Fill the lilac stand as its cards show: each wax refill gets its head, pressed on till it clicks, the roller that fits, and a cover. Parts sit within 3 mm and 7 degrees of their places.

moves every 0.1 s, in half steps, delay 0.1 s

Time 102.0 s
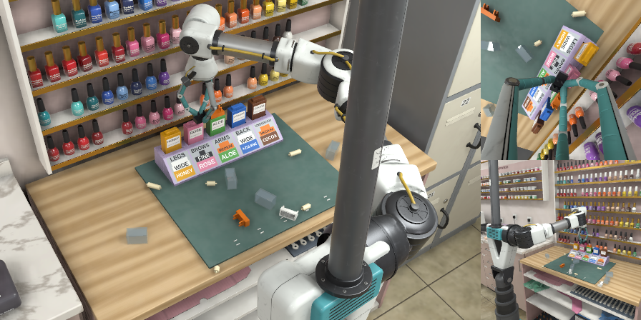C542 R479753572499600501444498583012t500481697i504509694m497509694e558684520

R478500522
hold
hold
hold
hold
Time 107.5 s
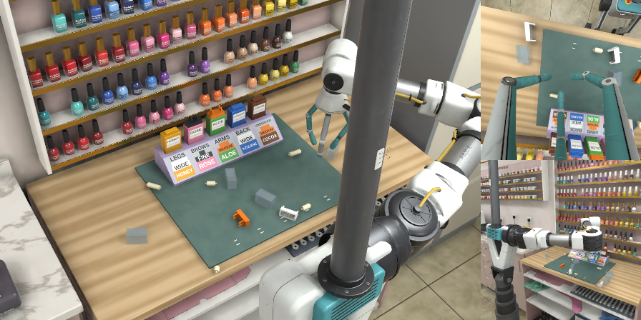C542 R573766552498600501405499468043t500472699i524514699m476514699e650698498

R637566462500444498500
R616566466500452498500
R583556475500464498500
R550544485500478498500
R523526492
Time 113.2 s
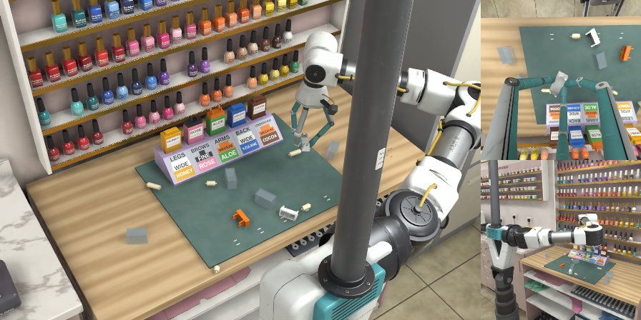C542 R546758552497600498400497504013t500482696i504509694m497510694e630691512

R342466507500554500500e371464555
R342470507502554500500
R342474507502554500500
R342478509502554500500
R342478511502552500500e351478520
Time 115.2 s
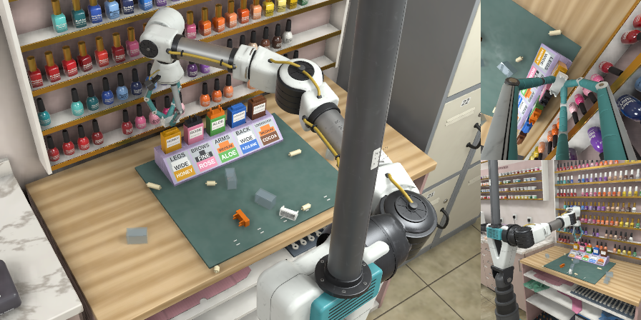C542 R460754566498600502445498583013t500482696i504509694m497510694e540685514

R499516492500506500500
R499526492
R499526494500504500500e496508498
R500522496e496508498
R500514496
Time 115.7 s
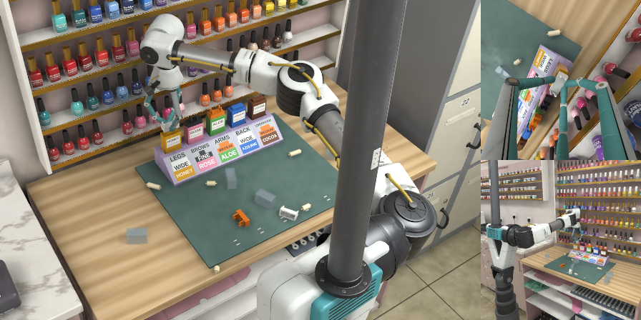C542 R460759565498600502447498585013t500482696i504509694m497510694e540687514

R500512496
R500514496
R500518496
R500526496
R500534496
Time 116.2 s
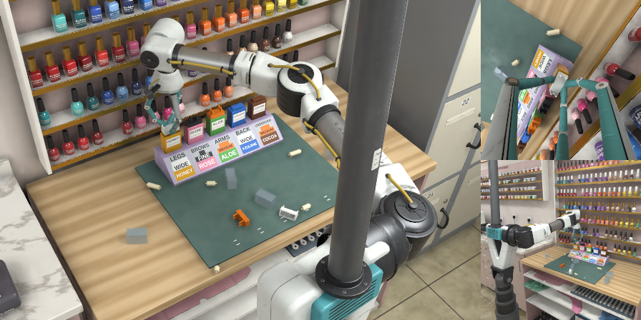C542 R460761565498600502448497585013t500482696i504510694m497510694e540688514

R500540496
R500544498m532473479
R500546498
R500548498
hold
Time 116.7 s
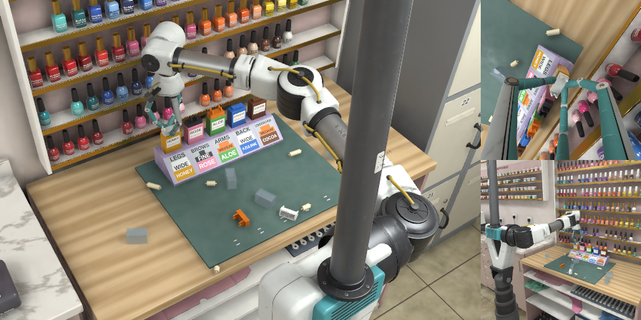C542 R460763565498600502448497585013t500484695i504511694m497511694e539690514

Rt500535486
hold
hold
R500534498
R500522498
R500510500
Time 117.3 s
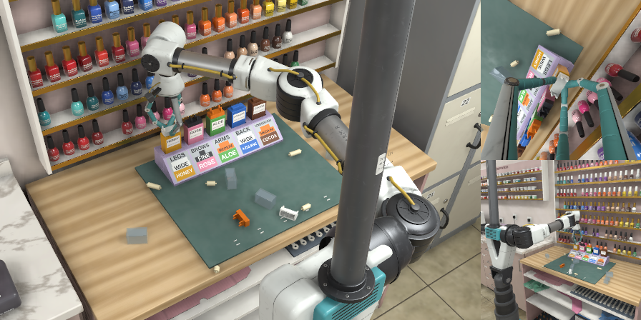C542 R460763565498600502448497585014t500484695i504511694m497511694e539690514

R500500498
R500496498
R500494496t500528490i474479485m526479485
Rt500510497i491493496m509493496
Rt500500499i500501500m500501500
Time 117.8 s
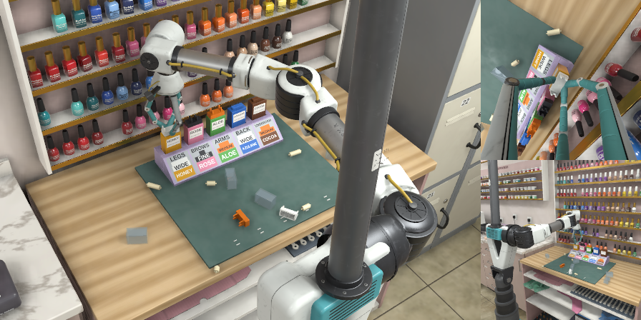C542 R460762565498600501448498585014t500483696i504510695m497511694e540689514

Rt500500499i501501500m499501500
Rt500499500m499501500
Ri501500500
R500496496t500499500m499500500
R500486496t500493501i511503502m489502502
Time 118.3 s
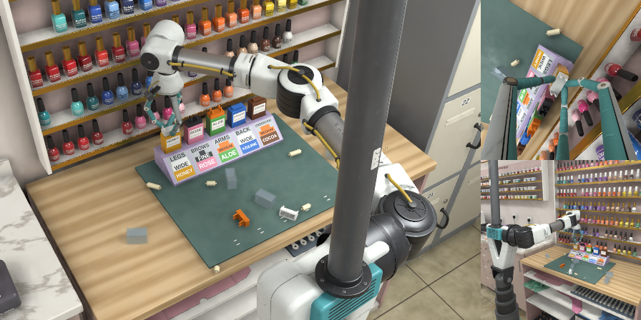C542 R460762565498600502447498585020t500480696i507513695m495513695e540689515

R500470496t500489503i514502503m486503503
R500446496t500492503i513501503m486501503
R503430492502498500500t500498502i507500502m492500502e495464491
R512430479502488500500t500502501i504500501m495500502
R528446463500474498500t500502500m497500501
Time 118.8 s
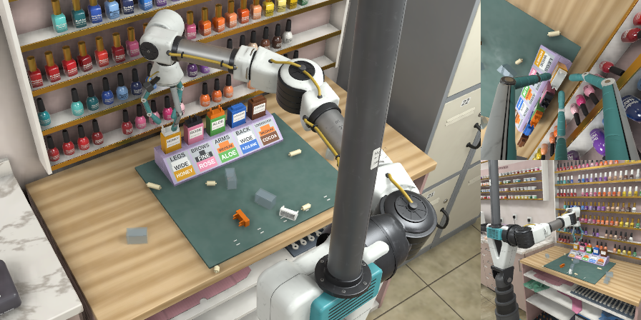C542 R461752565498600502446497584042t500471700i523514699m477514699e541683514

R551472435500452498500i502500500
R572496411500432498500
R586516391500416498500e637502539
R593528381498410498500e630508530
R594540377498408496500e620514521
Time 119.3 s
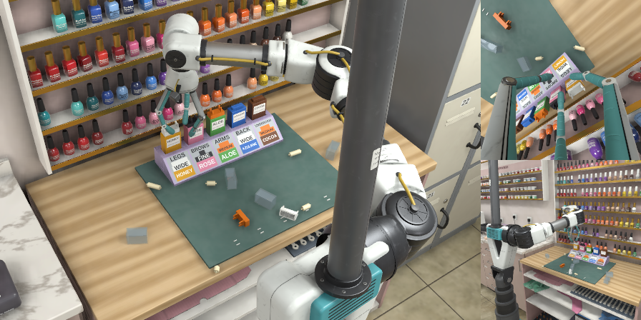C542 R475751547498600503413497549044t500472699i524514699m476514700e566680522

R593548379498408496500e607524515
R591556379498410496500e595528510
R589560383496410496500e592530506
R587566385496412496500
R582570390496416498500
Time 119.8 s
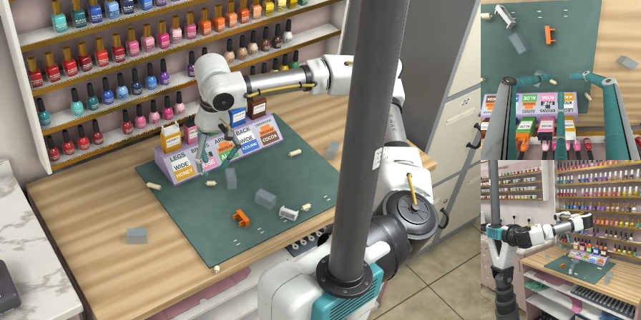C542 R495763523499600502401500484044t500472699i525514699m476514700e587685524

R573574401498428498500
R561572420498440498500
R540560446498460498500
R523544468498476500500
R510526485
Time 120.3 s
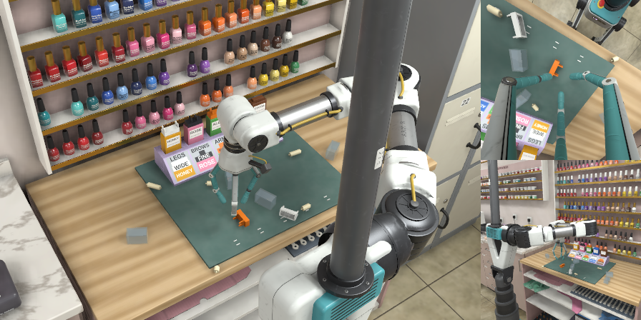C542 R507777507500600500416500446044t500472699i525514699m476514700e596693524

R503510492500496500500
hold
hold
hold
hold
R500510498e502500500
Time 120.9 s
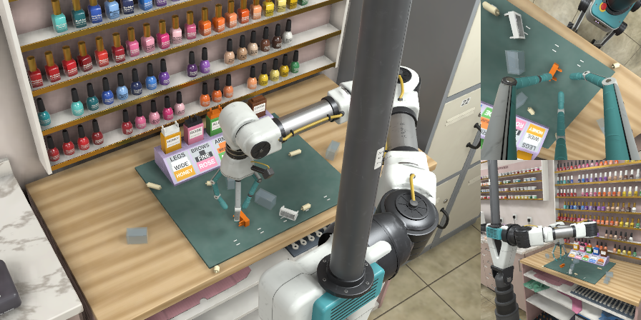C542 R507779507500600500417500445044t500472699i525514699m476514700e597694524

R500520500500498500500
R500530500
R498530500
R500528498
R500520498500500500500
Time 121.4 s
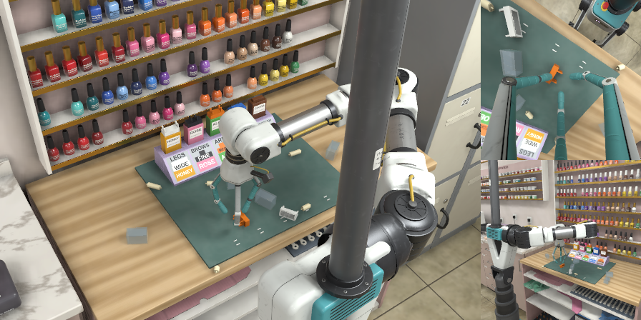C542 R507784507500600500417500444044t500472699i525514699m476514700e596696524

R500512498
hold
R502504498
R508502503t500499501
R512504505
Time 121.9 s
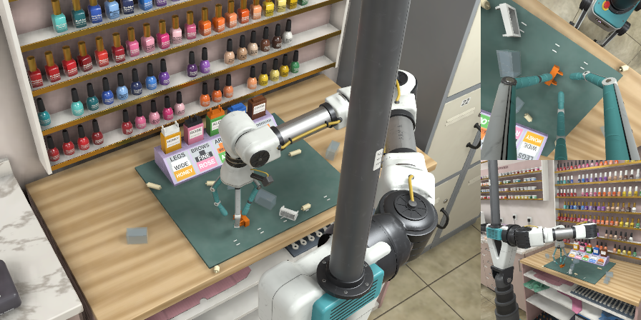C542 R508786507500600500417500444043t500473699i525514699m476514700e596697524

R513504505
R513506505t500498501
R512506505
R512504505
R512506505t500501500
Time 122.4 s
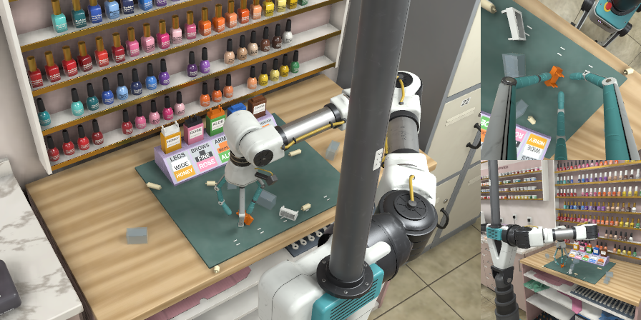C542 R511787509500600500417500444045t500470700i525514699m476514700e600698524

R512508505t500502500
R512508503
R513508505t500502499
R515510508
R513510507498500504500
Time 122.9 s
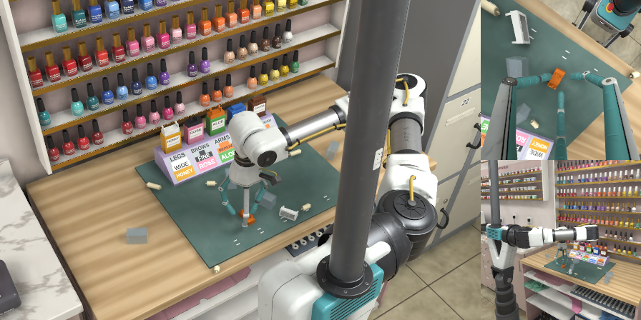C542 R513789511500600500417500444043t500472699i525514699m476514700e603699523

R510510505495500510500
hold
hold
R498498498498500502500
hold
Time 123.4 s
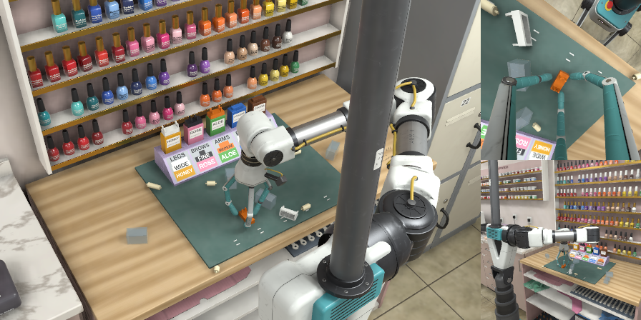C542 R514790512496600497417495444044t500472699i525514699m476514700e607700522

hold
hold
R498500496502498500500t500502500i497498499m503498499
R499500494502496500500t500510497i487492496m514492496
Rt500523493i472484490m529483489
Rt500535487i458476480m542476479
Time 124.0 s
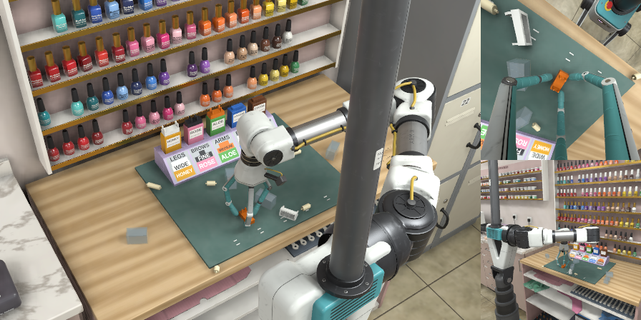C542 R514790512496600497418495443026t500478697i516509697m485509697e607700522

Rt500538484i462476478m537475478
R498496496t500542482i471475482m528474483
R498486496t500539484i466475479m533475479
R500470500500502500500
R504448519500512500500i466475478e513474495
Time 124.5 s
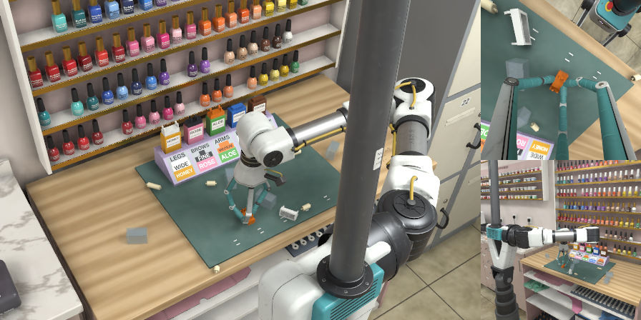C542 R514790511496600497418495443012t500481697i504508695m497508694e607700522

R509430545500526498500
R516420580498546498500
R523420609498562496500
R527424628498572498500
R526430635500576496500
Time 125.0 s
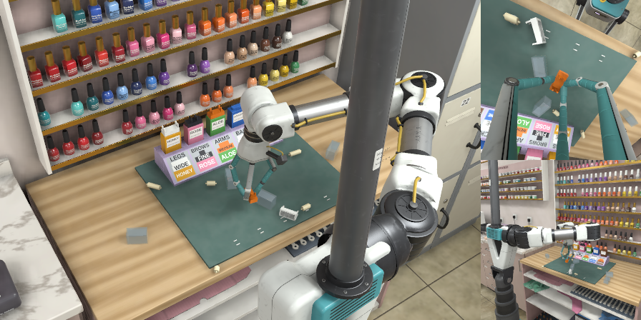C542 R517775526496600498405496468012t500481697i504508695m497508694e611693520

R525436639500578496500e498474498
R525440643502578496500
R523444645502578498500
R523448647502578498500
R518452649502578498500
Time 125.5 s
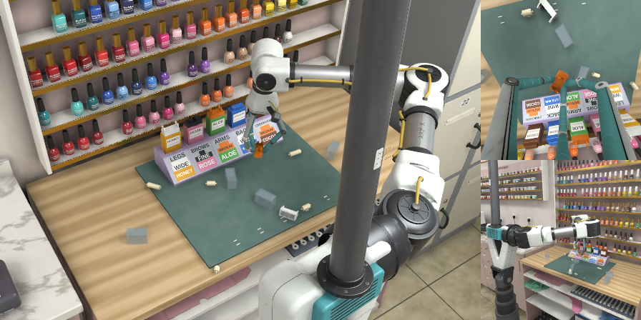C542 R522763557497600499403498525012t500481697i504508695m497508694e608689521

R516456649502576498500
R512462650504574498500e414482515
R506466649504568498500
R498474637504558498500
R489482618504546498500
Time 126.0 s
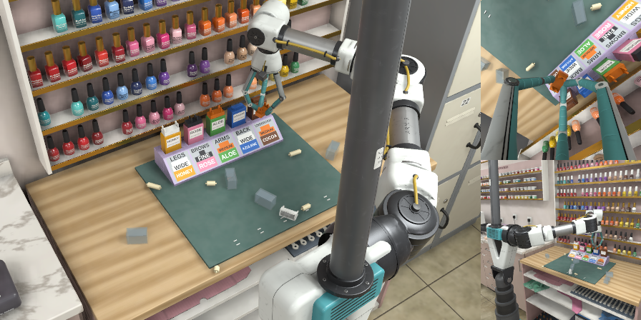C542 R525755590498600500430499572012t500481697i504508695m497508694e589686524

R487494587504530500500
R486498559504518500500
R491502529
hold
R498498500
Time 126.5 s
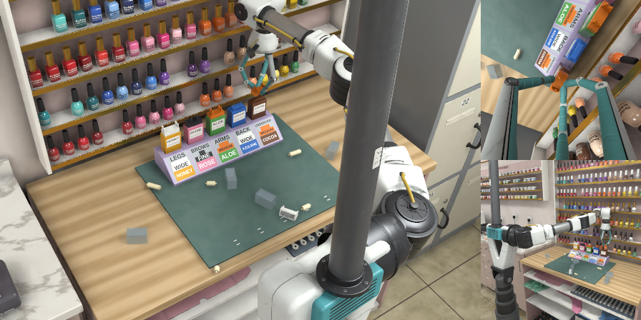C542 R522754606498600501445498583012t500481697i504508695m497508694e569687523

hold
hold
hold
hold
hold
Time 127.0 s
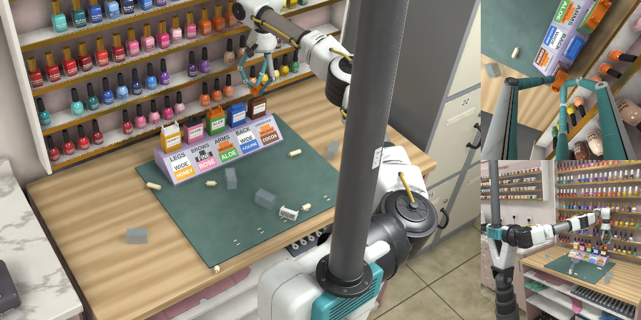C542 R522754606498600502445498583012t500481697i504508695m497508694e568687523

R501496490
hold
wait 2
R501498494
hold
hold
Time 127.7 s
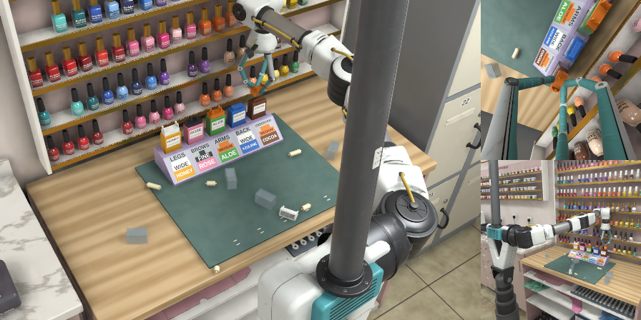C542 R522754606498600502445497583012t500481697i504508695m497508694e570687523

R500506496502504500500
R500514496502508502500
R500522496
R500524496500506502500
R500520496
R500514496
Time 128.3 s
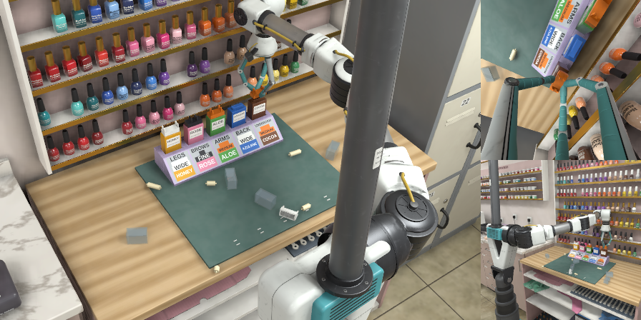C542 R522758606498600502448497585012t500481697i504508695m497509694e571690524

R501512494
R501512494
R501518494
R501524494
R501532494
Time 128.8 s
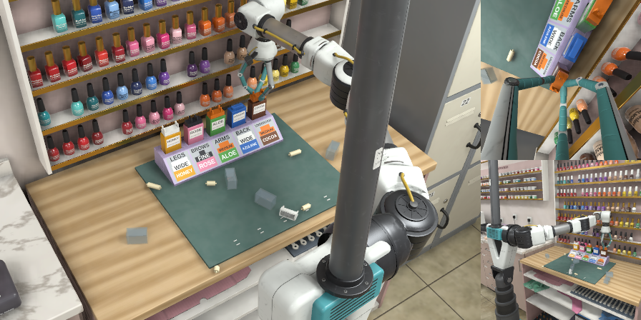C542 R522761607497600503448496586012t500481697i504509695m497509694e571691524

R501538494
R500546496
R500544496e492518501
R500546498
hold
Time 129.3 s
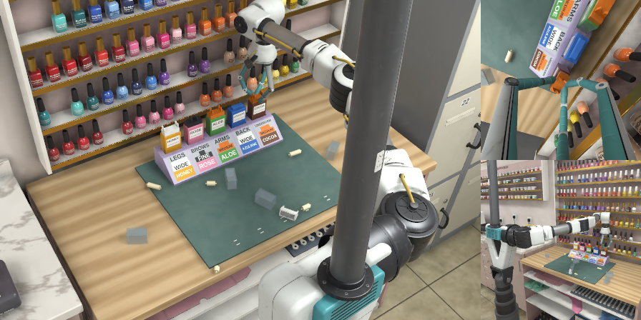C542 R522763606497600503449496586013t500484695i504511695m497511694e570692524

hold
hold
R500532500
R500518498
R500508498
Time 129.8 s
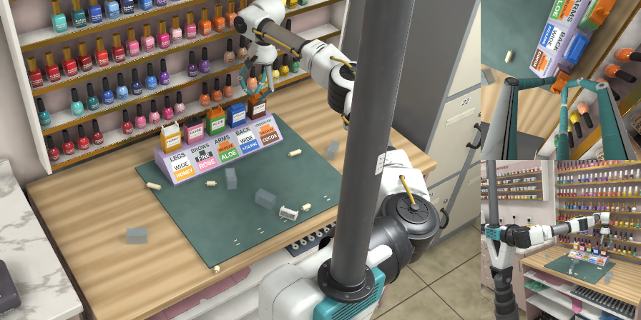C542 R522763606497600503448496586013t500484695i504511695m497511694e569692524

R500498498
R500494498
R500494496t500527490i474479484m526479484
R500494496t500510497i490493496m509493496
Rt500500499i500501500m500501500
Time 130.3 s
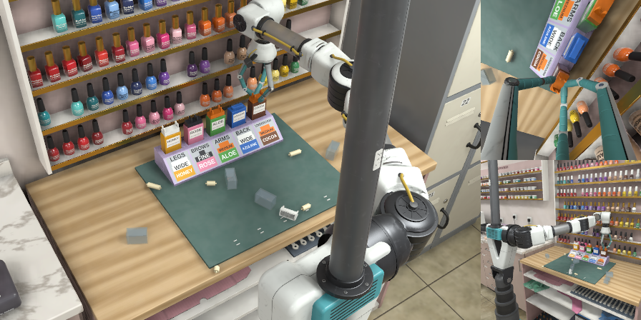C542 R522762606497600502448497586013t500482696i504510695m497510694e570691524

Rt500500499i500501500m499501500
Rt500499500i501501500m499501500
Rm499500500
R501494494
R501484494
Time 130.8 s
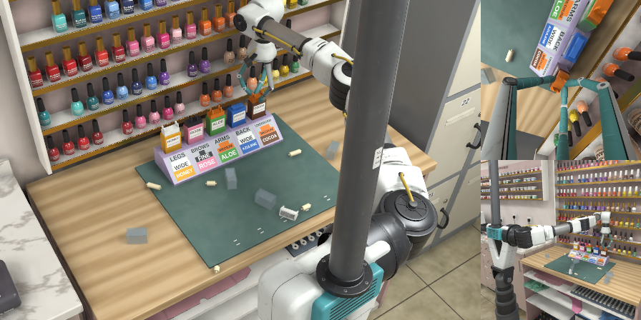C542 R522762607497600502448497586019t500479696i507512696m495512695e571691524

R501470494t500501499
R501444492
R503428490t500495504i513499504m486499504
R512430481t500496504
R528452467t500499503e554472502
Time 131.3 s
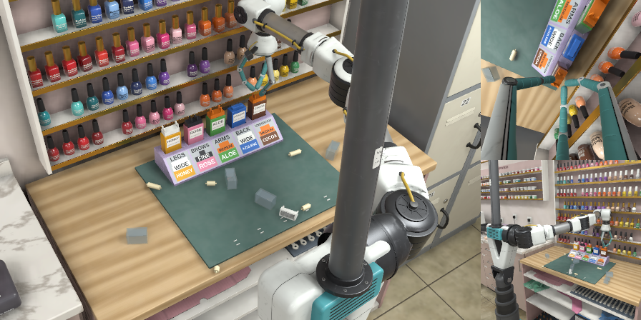C542 R522753606497600503448496586027t500477698i514511698m486511698e571686523

R552490447498502498500t500501500i498498499m502498500e609486500
R570524429t500501500i501500500m499500500
R582558414496504498500
R586578411
R584594410496504498500
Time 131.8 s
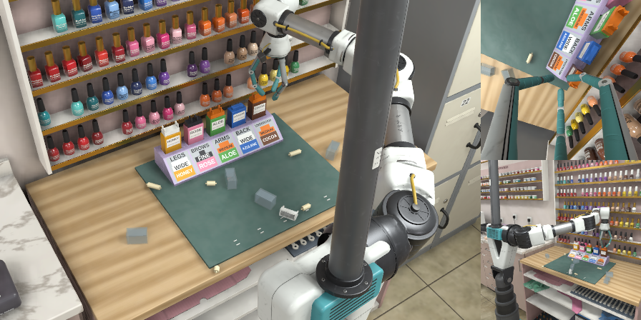C542 R535755594499600502450498586032t500477699i519511699m481511699e601687522

R577602416
R564602428e587536475
R550594445498502500500e565534479
R532574463e536522488
R516552478498502500500e517518494
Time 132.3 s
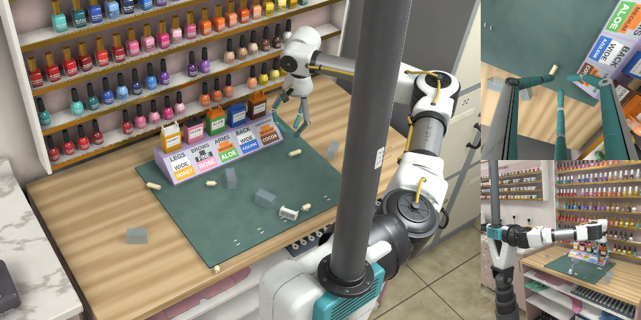C542 R550776580500600501451499587032t500477699i519511700m480511699e620695517

R505528488e504512498
hold
R500500498
hold
hold
